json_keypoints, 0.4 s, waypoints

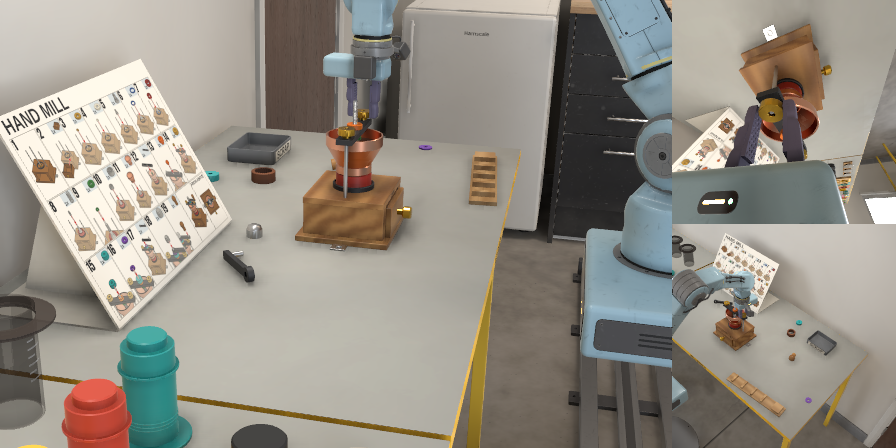R 548 -58 947, 0 0 -100, -99 12 0, 26. Base. Camera 230 1432 1312, 23 -91 -35, -97 -25 2
{"arm": {"points": [548.4, -58.9, 1067.4, 570.6, -61.1, 947.3, 525.4, -55.5, 947.5]}, "base": [0.0, 0.0, 0.000]}

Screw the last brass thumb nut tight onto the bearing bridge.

{"arm": {"points": [555.1, -50.2, 1067.4, 564.5, -64.7, 947.3, 544.5, -34.8, 947.5]}, "base": [0.0, -0.2, 0.000]}
